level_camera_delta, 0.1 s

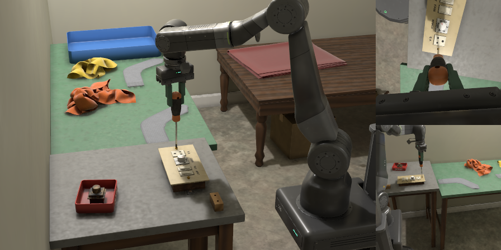R -46 745 1630, 0 100 0, -89 0 -46, 31. Base. Camera 960, 0 45 89, 100 1 0

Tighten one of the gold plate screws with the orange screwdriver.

R499503500500558500491 B500500500
